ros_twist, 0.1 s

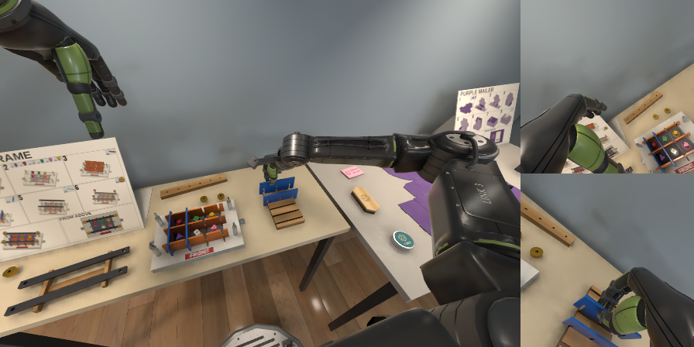R 522 -192 102, 0 0 -100, 100 3 0, 1, tips 15 39 124, 23 55 125, 6 54 126, -10 40 60, -21 40 54. L 443 127 424, 0 0 -100, -100 0 0, 96, tips 15 12 123, 21 -106 124, 4 -106 125, -13 -107 122, -28 -104 102. Base. Camera 102 -25 550, 70 -22 -68, -29 -96 0

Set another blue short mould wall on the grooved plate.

right_twist: {linear: {x: -0.039, y: 0.112, z: 0.077}, angular: {x: 0.01, y: 0.01, z: 0.70}}
right_gripper: {position: 0.000}
right_thumb: {thumb_x: 0.000, thumb_y: 0.000, thumb_z: 0.000}
right_index: {index_x: 0.000, index_y: 0.000, index_z: 0.000}
right_middle: {middle_x: 0.000, middle_y: 0.000, middle_z: 0.000}
right_ring: {ring_x: 0.000, ring_y: 0.000, ring_z: 0.000}
right_little: {little_x: -0.002, little_y: 0.006, little_z: -0.012}
left_twist: {linear: {x: 0.000, y: 0.000, z: 0.000}, angular: {x: 0.00, y: 0.00, z: 0.00}}
left_gripper: {position: 0.096}
left_thumb: {thumb_x: 0.000, thumb_y: 0.000, thumb_z: 0.000}
left_index: {index_x: 0.000, index_y: 0.000, index_z: 0.000}
left_middle: {middle_x: 0.000, middle_y: 0.000, middle_z: 0.000}
left_ring: {ring_x: 0.000, ring_y: 0.000, ring_z: 0.000}
left_little: {little_x: 0.000, little_y: 0.000, little_z: 0.000}
cmd_vel: {linear: {x: 0.000, y: 0.000}, angular: {z: 0.00}}
